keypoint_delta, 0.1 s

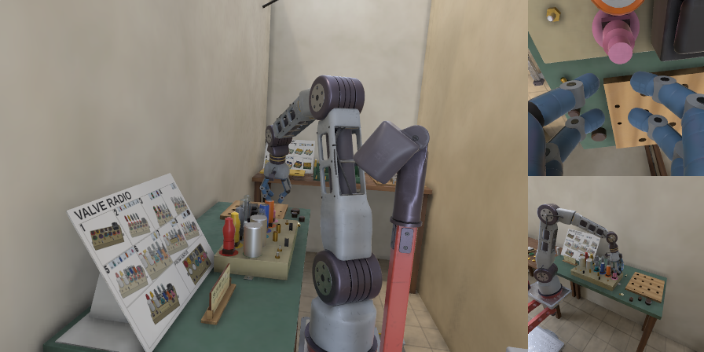R 56 305 1269, 1 95 30, -97 -7 23, 26, tips 18 -21 146, 18 20 146, -18 19 146, -18 -19 146. Base. Camera 426, 1 18 98, 100 -4 0

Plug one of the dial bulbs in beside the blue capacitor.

R509507515501503486519500507t500500500i500500500m500502501r500498501 B500500500
